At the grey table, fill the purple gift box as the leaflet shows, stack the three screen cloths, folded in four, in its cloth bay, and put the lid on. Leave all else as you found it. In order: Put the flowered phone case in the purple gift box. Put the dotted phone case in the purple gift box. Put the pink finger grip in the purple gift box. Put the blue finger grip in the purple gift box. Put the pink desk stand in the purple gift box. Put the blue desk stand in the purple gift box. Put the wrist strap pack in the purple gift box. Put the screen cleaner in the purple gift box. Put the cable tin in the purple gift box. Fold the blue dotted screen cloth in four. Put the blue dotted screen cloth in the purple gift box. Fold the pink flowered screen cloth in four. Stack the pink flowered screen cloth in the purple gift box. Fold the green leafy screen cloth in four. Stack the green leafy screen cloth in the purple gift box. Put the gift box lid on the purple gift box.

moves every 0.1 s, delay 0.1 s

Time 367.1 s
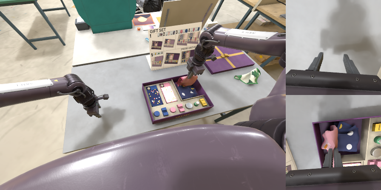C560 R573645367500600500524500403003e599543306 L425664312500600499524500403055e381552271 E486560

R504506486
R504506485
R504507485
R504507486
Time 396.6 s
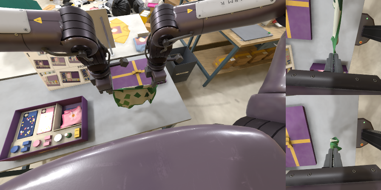C560 R508612329500600500527500404002e577519314 L458607315500600500526500403002e399513276 E486560

R504505485 L503506486
R505506482 L505508483
R505507480 L506510481
R505507479 L506510481
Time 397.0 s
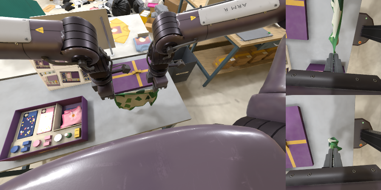C560 R510614323500600500526500404002e579521314 L460610310499600500526500403002e398515277 E486560

R505507479 L505510481
R504508480 L505510480
R504508479 L506510480
R505508480e501502500 L506509480e503503503
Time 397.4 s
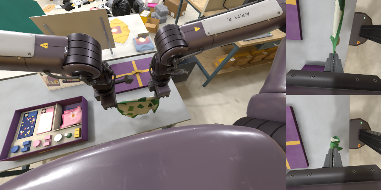C560 R512617315500600500526500404002e580522314 L462614302499600500526500403002e398517278 E486560

R505509481e501502500 L505509480e503502503
R504509483e500504502 L504509482
R502512490e498506504 L502512489
R500515499 L500514497
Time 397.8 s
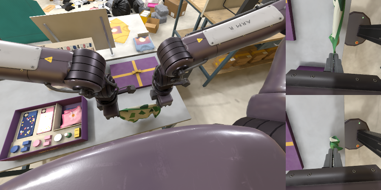C560 R514622307500600500527500404002e581523315 L464619294499600500526500403002e399518280 E486560

R498515508 L498515506
R496514513 L496515511
R496513514 L495513514
R496512514 L495512514
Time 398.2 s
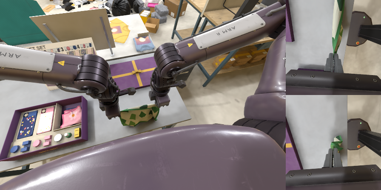C560 R513628311501600500527500404002e579527316 L464625297499600500526500403002e400522282 E486560

R496512514 L496512514
R496512515 L495512514
R496512515 L495512515
R496513515 L495513515
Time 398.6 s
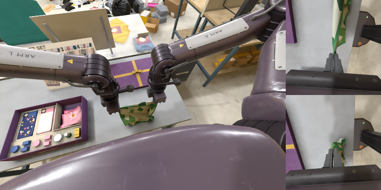C560 R511634318501600500527500404002e576530319 L462631304499600500526500403002e400526284 E486560

R496513514e491505505 L495513514e504506505
R496513514e490504505 L495513514e505505505
R496513514 L495513514
R496513514 L495513514
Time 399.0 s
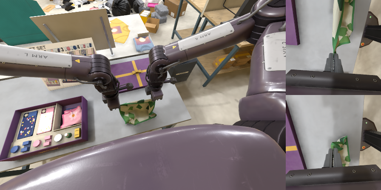C560 R509641325501600500526500404002e573533321 L460638311499600500526500403002e402529286 E486560

R496512515 L496512515
R496511515 L495512515
R496511515 L495511516
R495510516 L495510516
